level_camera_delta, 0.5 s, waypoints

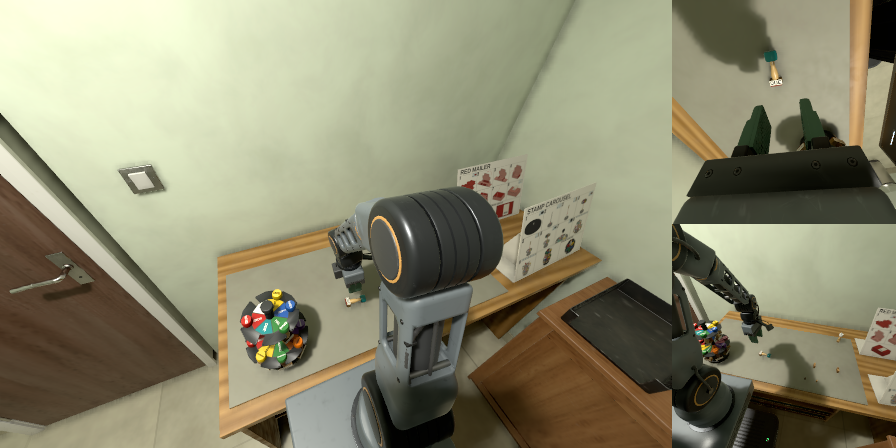R 49 588 404, 13 99 4, 24 0 -97, 38. Base. Camera 764, 0 66 75, 100 0 0

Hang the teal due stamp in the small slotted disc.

R556544535497504515500
